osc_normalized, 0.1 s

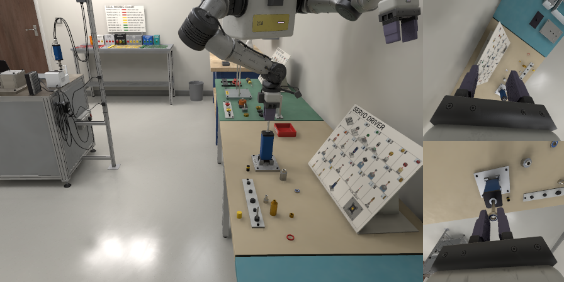R 354 -204 216, 0 0 -100, 87 -50 0, 18. L 713 -75 538, 36 -3 -93, -13 -99 -2, 55. Base. Camera 1199 -976 633, -78 47 -42, 51 86 0

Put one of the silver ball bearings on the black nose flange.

[0.000, 0.000, -0.022, 0.000, 0.000, 0.000, 0.99, 0.000, 0.000, 0.000, 0.000, 0.000, 0.000, -0.17, 0.000, 0.000, 0.000]
